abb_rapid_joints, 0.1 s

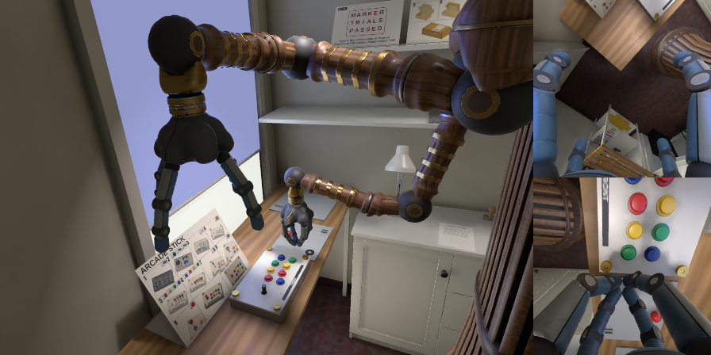R joints -52 15 45 95 -11 -105 44, 604 -106 977, 0 0 -100, 77 -64 0, 9, tips 0 -14 180, 15 0 179, 0 14 179, -15 0 179. L joints -27 98 80 118 -102 -95 -2, 526 488 1449, 0 0 -100, 0 -100 0, 195, tips 0 110 179, 110 0 179, 0 -110 179, -110 0 179. Torso joints 643. Base. Camera 173 873 1722, 45 -80 -39, -88 -46 -7
T_ROB_R: MoveAbsJ [-51.6,14.7,45.0,94.7,-10.9,-104.7,44.4], vmax, fine, tool0;
T_ROB_R: g_MoveTo 8.6;
T_ROB_R: Set_thumb [0.0,-14.1,179.6];
T_ROB_R: Set_index [14.6,0.3,179.5];
T_ROB_R: Set_middle [-0.2,14.1,178.9];
T_ROB_R: Set_ring [-14.9,0.3,178.9];
T_ROB_L: MoveAbsJ [-27.3,97.8,79.8,117.8,-101.6,-95.2,-1.8], vmax, fine, tool0;
T_ROB_L: g_MoveTo 195.4;
T_ROB_L: Set_thumb [0.0,109.8,178.8];
T_ROB_L: Set_index [109.9,0.0,178.8];
T_ROB_L: Set_middle [0.0,-109.9,178.8];
T_ROB_L: Set_ring [-109.9,0.0,178.8];
Set_torso [642.7];
Set_base [0.0,0.0,0.0];

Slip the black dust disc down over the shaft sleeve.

T_ROB_R: MoveAbsJ [-50.2,12.4,45.7,94.2,-9.2,-102.7,42.3], vmax, fine, tool0;
T_ROB_R: g_MoveTo 42.2;
T_ROB_R: Set_thumb [0.0,-31.1,178.6];
T_ROB_R: Set_index [30.6,0.3,178.5];
T_ROB_R: Set_middle [-0.2,31.1,178.9];
T_ROB_R: Set_ring [-31.8,0.3,179.3];
Set_base [0.1,0.0,0.0];
